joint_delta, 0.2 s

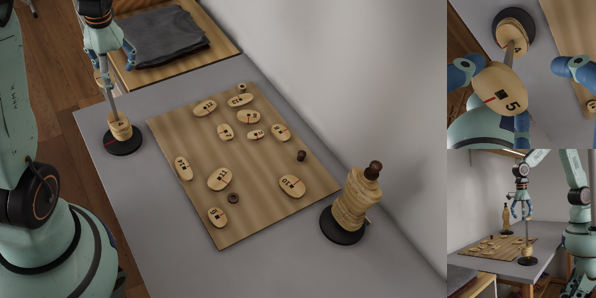R joints -37 10 115 -4 51 112, 331 242 271, 0 -1 -100, 30 -95 1, 74, tips 0 -47 146, 35 20 146, -40 24 146. Torso joints 311. Base. Camera 3 -503 961, 43 43 -80, 73 -68 2

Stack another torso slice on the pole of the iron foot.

R507520506510480488484t500505500i500500500m505495499
